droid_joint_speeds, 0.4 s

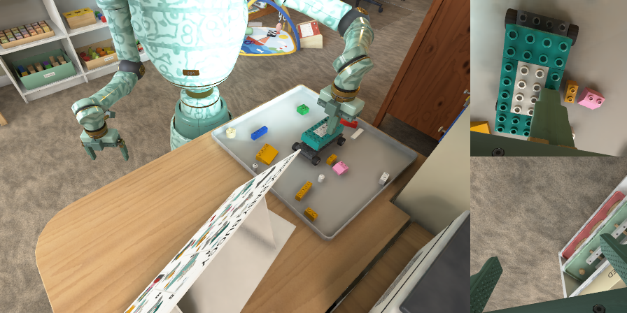R joints 6 -2 11 103 136 123 126, 372 -294 668, 0 0 -100, 0 100 0, 110. L joints 33 69 -24 104 109 -116 12, 431 449 877, 1 1 -100, 74 67 2, 0. Torso joints 293. Base. Camera 1057 169 1440, -67 0 -74, -2 100 1

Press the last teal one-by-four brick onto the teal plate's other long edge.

[0.00, 0.00, 0.00, 0.00, 0.00, 0.00, 0.00, 0.00, 0.30, -0.12, -0.08, -0.25, 0.10, -0.25, -0.11, 1.00, 0.001, 0.000, 0.000, 0.000]
